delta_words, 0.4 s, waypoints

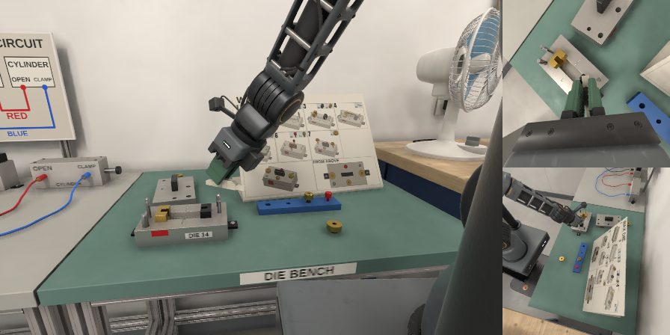R -67 157 468, -56 78 26, 50 8 86, 11. Base. Camera 276, 0 30 95, 100 1 0

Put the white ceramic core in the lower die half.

R left 60 up 7 near 13 tipaway 3 ccw 26 tipleft 1 close 11 B500500500
